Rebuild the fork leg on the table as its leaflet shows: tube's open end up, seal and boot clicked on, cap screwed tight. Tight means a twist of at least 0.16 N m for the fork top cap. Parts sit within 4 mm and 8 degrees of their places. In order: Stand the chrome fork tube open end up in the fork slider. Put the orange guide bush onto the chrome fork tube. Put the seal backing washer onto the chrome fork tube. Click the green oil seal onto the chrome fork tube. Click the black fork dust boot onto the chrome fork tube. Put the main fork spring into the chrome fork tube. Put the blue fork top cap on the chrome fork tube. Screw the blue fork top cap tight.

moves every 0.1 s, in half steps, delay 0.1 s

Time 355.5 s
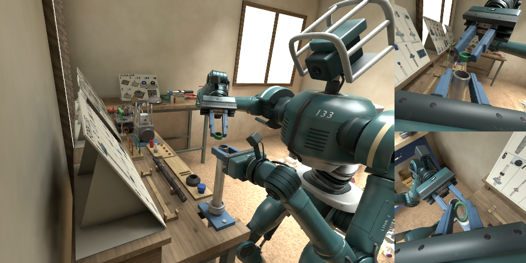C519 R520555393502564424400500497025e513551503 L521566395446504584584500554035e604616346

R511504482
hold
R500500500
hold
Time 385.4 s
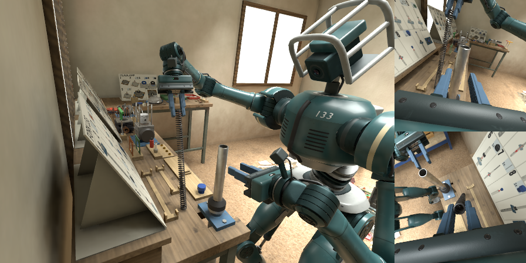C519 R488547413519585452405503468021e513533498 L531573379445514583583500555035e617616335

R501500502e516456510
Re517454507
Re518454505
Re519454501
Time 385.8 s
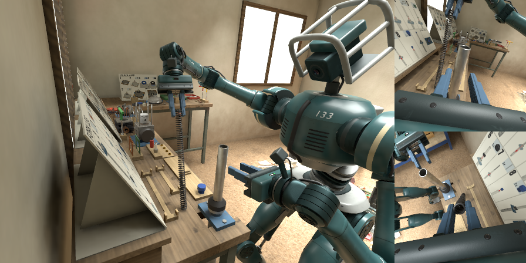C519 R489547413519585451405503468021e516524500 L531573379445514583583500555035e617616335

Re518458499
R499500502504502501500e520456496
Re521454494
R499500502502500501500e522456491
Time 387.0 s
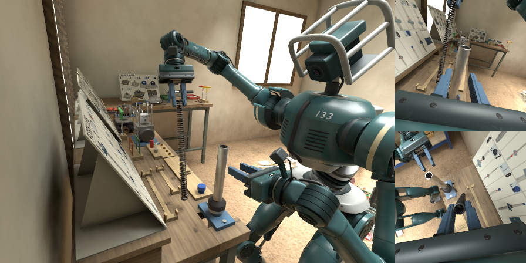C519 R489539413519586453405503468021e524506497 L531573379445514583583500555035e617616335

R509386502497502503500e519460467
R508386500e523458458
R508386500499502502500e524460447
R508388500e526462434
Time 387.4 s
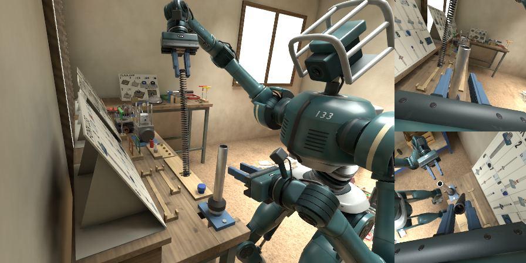C519 R491516414517586452405502469021e528498490 L531573379445514583583500555035e617616335

R506416500499502502500e521472446
R504452501e514486469
R503478503e506496486
R502482501e504496486
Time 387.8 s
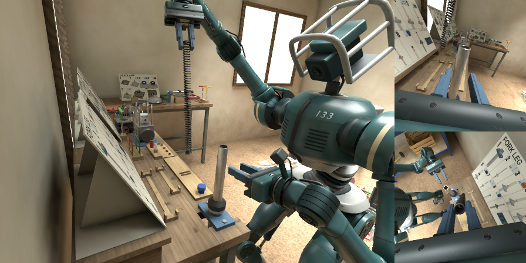C519 R493496414516586452405501470021e532492479 L532573379445513583583500555035e617616335

R504480499e504496484
R502478499498500501500e505496482
R502480501e504496480
R502480501e506498479
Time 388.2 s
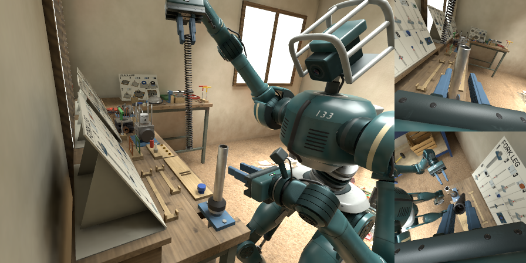C519 R493492414516586451405501470021e533491475 L531573379445514583583500555035e617616335

R504482501e508496477
R506488498501500498500e517488474
R506488500499502498500e527478473
R514472504499504502500e536474481
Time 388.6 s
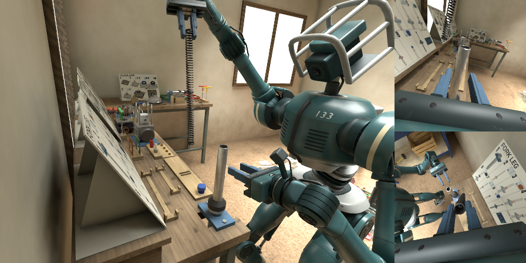C519 R494489414516586451405501470021e535490470 L531573379445514583583500555035e617616335

R542448514497506505500e543466506
R568442519499506502500e553460538
R584462521498508499500e557460579
R579486520499508498500e547474594
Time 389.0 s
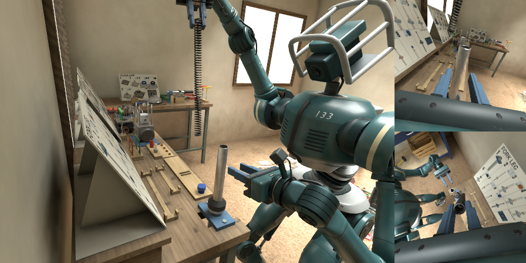C519 R502480416513586450404499473021e544483471 L531573379445514583583500555035e617616335

R561496515e526492574
R540498509500502500500e511498545
R520500502e504500522
hold
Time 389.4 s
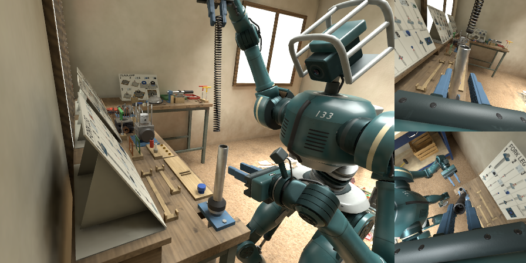C519 R515478419512586450403500477021e551480486 L531573379445514583583500555035e617616335

hold
hold
R504502484
R509506468501500502500e490504488
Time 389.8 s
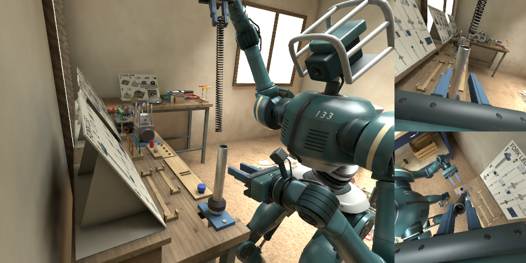C519 R516478419512586450403500477021e551480487 L531573379445514583583500555035e617616335

R517510451502500501500e483506480
R519512444502500501500e480508475
R518510449502500501500e484506474
R514508462
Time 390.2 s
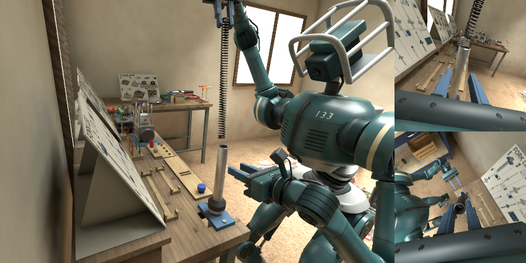C519 R520481409510587452403499477021e548481483 L531573379445514583583500555035e617616335

R505502482
R503500495
hold
hold
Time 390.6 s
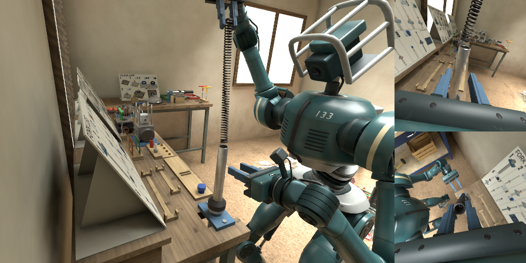C519 R521482405510587452403499477021e547481481 L531573379445514583583500555035e617616335

hold
R500502500
R500506500
R500510500
R501510502502500499500
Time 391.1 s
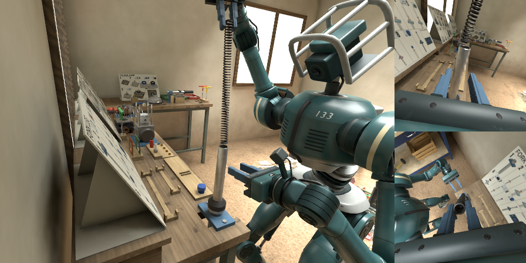C519 R521482405510587452403499477021e547481481 L531573379445514583583500555035e617616335

R501508502
R500508500
R500508500
R501510502
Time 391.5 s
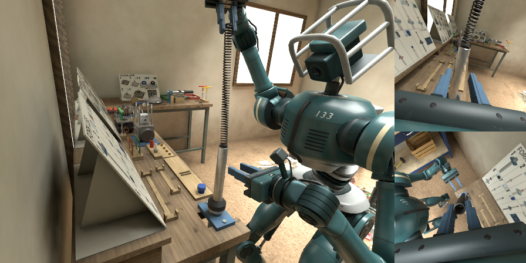C519 R521484405511588453403500477021e547481483 L531573379445514583583500555035e617616335

R500510500
R499498498
hold
hold
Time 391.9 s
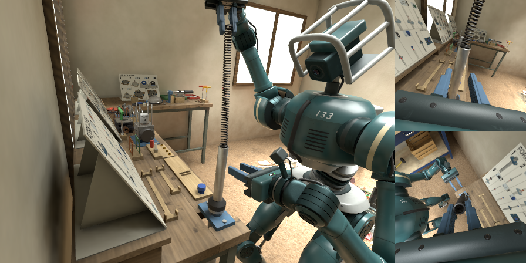C519 R521485406511587452403500477021e547482484 L531573379445514583583500555035e617616335

hold
hold
hold
R498498507
R497498511
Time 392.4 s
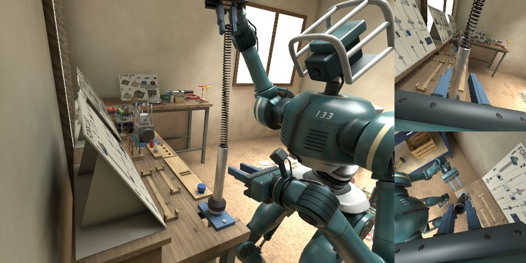C519 R521485405511588453403500477021e547481483 L531573379445514583583500555035e617616335

R499500502502502501500
R504500484507502504500
R508500464516500506500
R512502448521500506500
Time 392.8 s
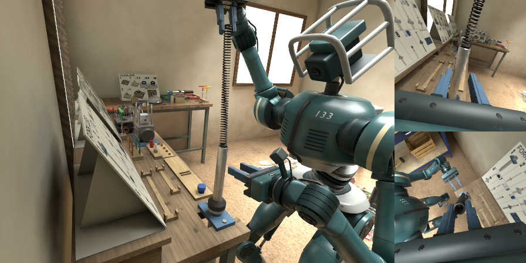C519 R521485406510588453402500478021e547481482 L531573379445514583583500555035e617616335

R514504442521500506500
R514506443521500506500
R511506455516500506500
R509504466512500505500
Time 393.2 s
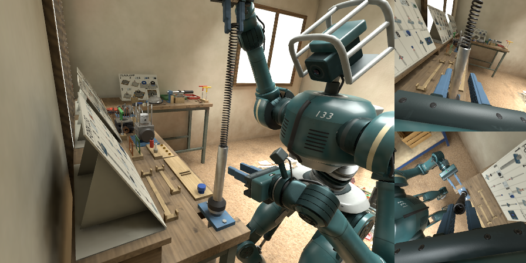C519 R523486395507594466403500478021e549481462 L531573379445514583583500555035e617616335

R504500484
hold
hold
hold
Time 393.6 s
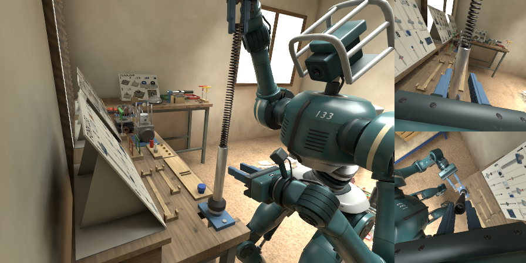C519 R525486390506596473403499477021e551483453 L531573379445514583583500555035e617616335

R499502498
R499516498
R498536501
R496560501
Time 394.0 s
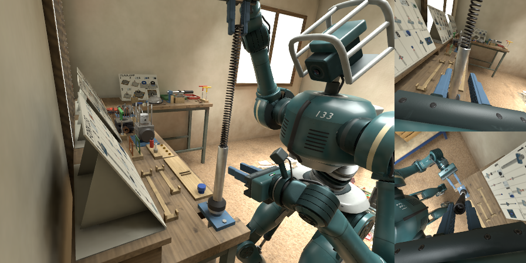C519 R525488389506596473403500477021e550482455 L531573379445514583583500555035e617616335

R496580501
R498594501
R498600501
R498602501
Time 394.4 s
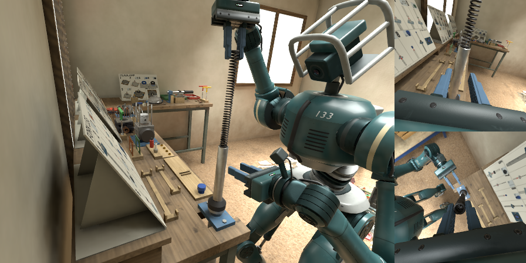C519 R524504389506596473403499478021e546482469 L531573379445514583583500555035e617616335

R496602501
R496600501
R498602501
R498602499
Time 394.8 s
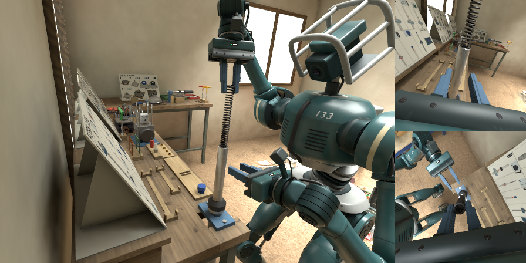C519 R524525389506596472402499478021e541485477 L531573379445514583583500555035e617616335

R498600499501500502500
R496594499500500500500
R496584499
R498564499
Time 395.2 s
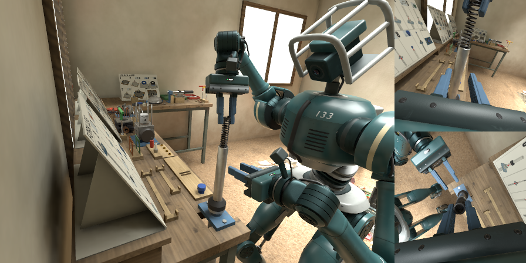C519 R524544389506596472402499478021e535490479 L531573379445514583583500555035e617616335

R498546499
R498532499
R498524499
R498512499
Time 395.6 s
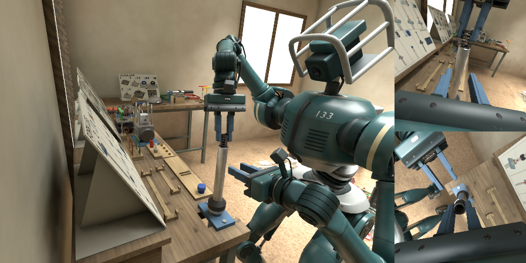C519 R524558389506596472402500478021e532492478 L531573379445514583583500555035e617616335

hold
hold
hold
R497500497500500500522 L500500500500500500511
hold
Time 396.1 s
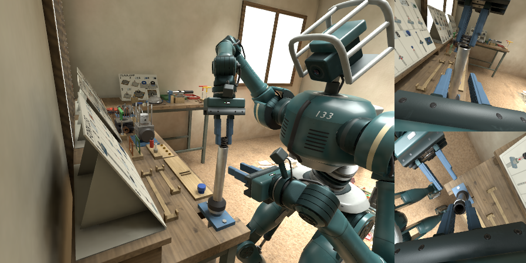C519 R524559389506596472402500478021e531493478 L531573379445514583583500555035e617616335

R498498499
hold
hold
hold
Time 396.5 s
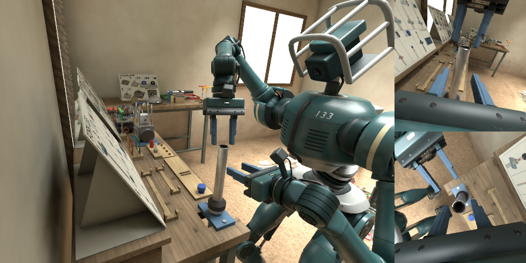C519 R523559389506596472402500478043e531493478 L531573379445514583583500555046e617616335

hold
hold
R499494502500498500500
R497482509501496502500
R493478517501490502500
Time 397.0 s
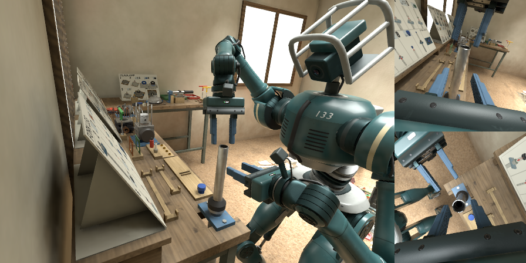C519 R523558390506596472403500477043e531493478 L531573379445514583583500555046e617616335

R489486524503480503500
R486498531506470505500
R484502538506466505500
R485502540504464505500e491512526
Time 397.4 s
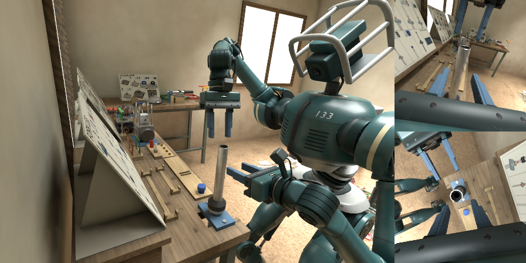C519 R521556395507597475408497462043e530494482 L531573379445514583583500555046e617616335

R483502541504464507500
R483502541504464507500
R483502541506464506500
R482504539506464506500
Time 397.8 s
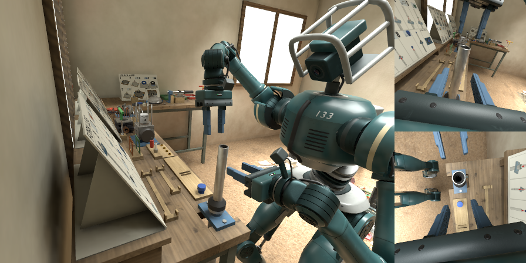C519 R518556403509597479419495442043e528497488 L532573379445514583583500555046e617616335

R484506538506462505500
R486512536506462505500
R486522531504464507500
R489536526504464507500e493514511
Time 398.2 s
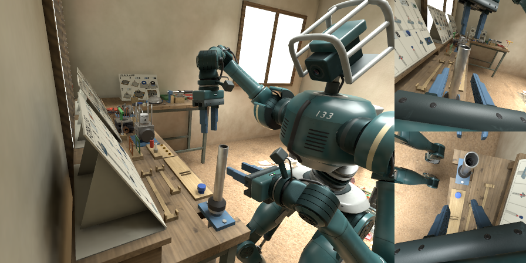C519 R514558411509599485438494422043e526501492 L531573379445514583583500555046e617616335

R492548521506464506500
R494562514506464506500
R495576510504464505500
R498586507504462505500
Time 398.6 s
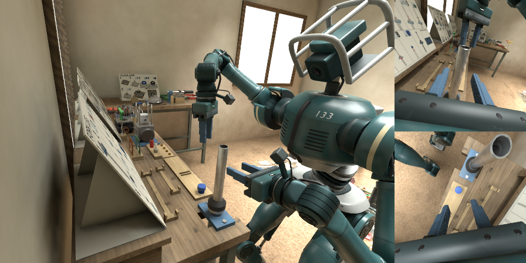C519 R512569415507599492464495407043e524505494 L531573379445514583583500555046e617616335

R499590504504464507500e478528484
R501592502504464507500e480526477
R501592502504464507500e480530475
R499588502504464505500e480532475
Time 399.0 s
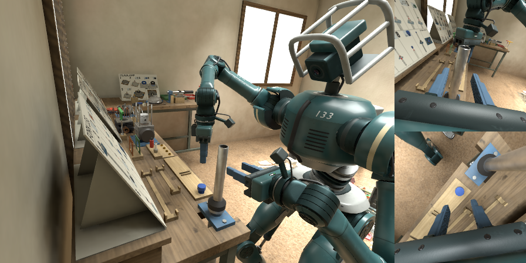C519 R512589416504600496490497401043e519511491 L532573379445514583583500555046e617616335

R499580502504468505500
R500562500504476505500
R500544500501482504500
R500524500501490502500
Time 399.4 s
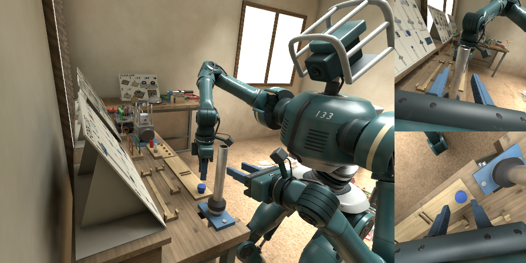C519 R512603417501600500510499400043e515518486 L531573379445514583583500555046e617616335

R499510502
R500502500
R500500500500500500500
hold
R499506498 L495500506
R501516498 L490502516
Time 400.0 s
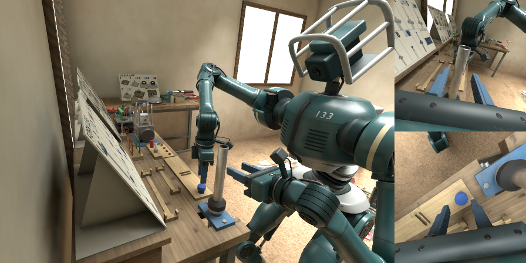C519 R512606417500600500515500401043e514519485 L531573379445514583583500555046e617616335

R501530498 L482504524
R503540497 L478506532
R501542498e489530491 L476506537
R502534499e489532499 L476506539
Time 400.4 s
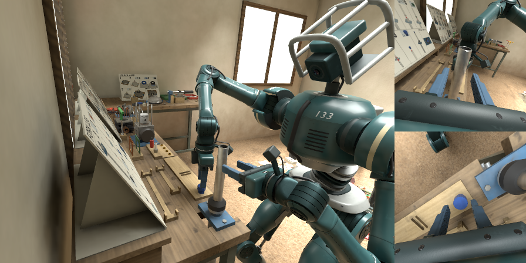C519 R512611416500600500514500401043e513522483 L529573383445514583583500555046e614616337

R500520500e492524502 L476508537
L476508537499502498500
R500502500 L477506534
L481504527500500500500
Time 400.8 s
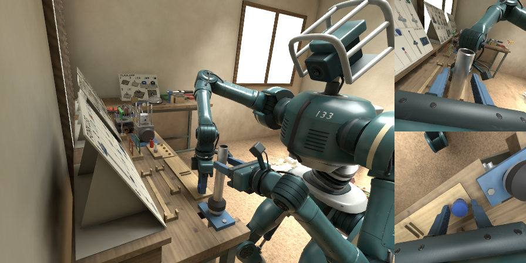C519 R512617416500600500514500401043e511527483 L523575392446514583584500555046e609616340

L489502518
hold
hold
hold
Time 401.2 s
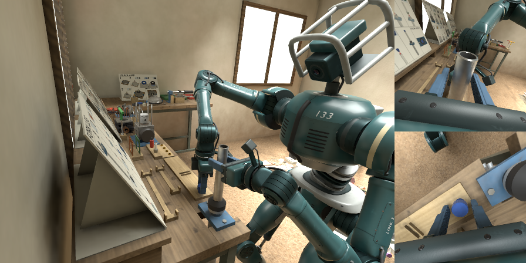C519 R512617416500600500514500401043e511527483 L520575396446514583584500555046e607616342

R500500500500500500482 L500502500500500500460
L500502500500500500460
L500500500500500500460
hold
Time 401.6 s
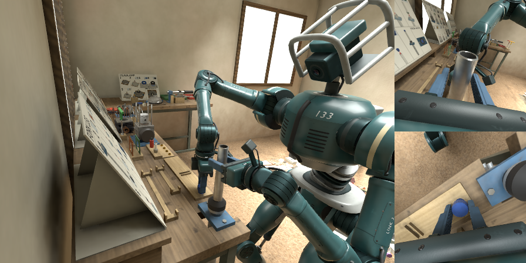C519 R512617416500600500514500401031e511527483 L521576396446514583584500555046e607617342

hold
hold
L500500500500500500460
hold
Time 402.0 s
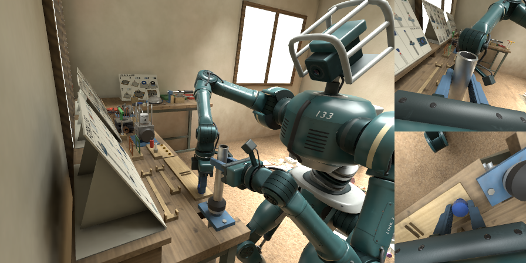C519 R512617416500600500514500401030e511527483 L521575396446514583584500555030e607616342

hold
hold
R500492500
R500478500
R499456498500498500500
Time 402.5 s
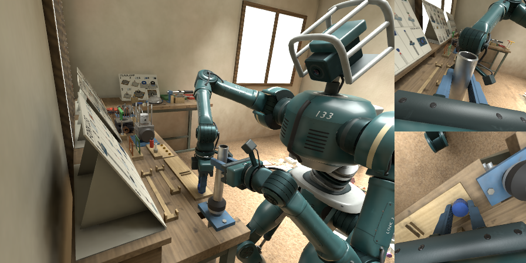C519 R512616416500600500514500401030e511527483 L520575396446514583584500555030e607616342

R499434498500496500500
R501418498500488500500
R503412495500476500500
R502416493500466500500
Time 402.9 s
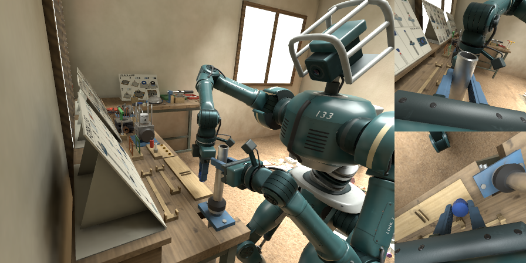C519 R512604416500600500518500402030e513521486 L521575396446514583584500555030e607616342

R502420491502464499500e514468504
R502422491502464499500e515470500
R503424491500464500500e513474500
R502424493500464500500e511478503
